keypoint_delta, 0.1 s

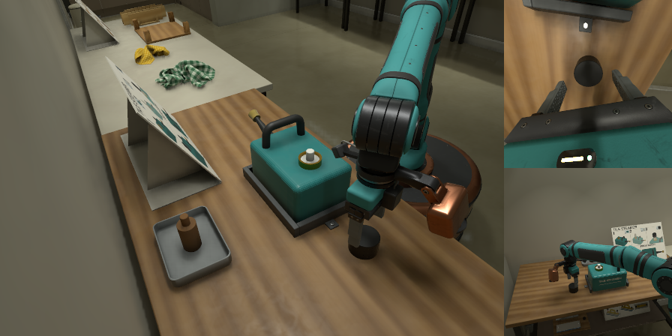R 179 512 448, 0 100 0, 68 0 73, 85. Camera 583, -5 62 79, 100 9 0

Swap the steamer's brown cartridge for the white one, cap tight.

R500533500
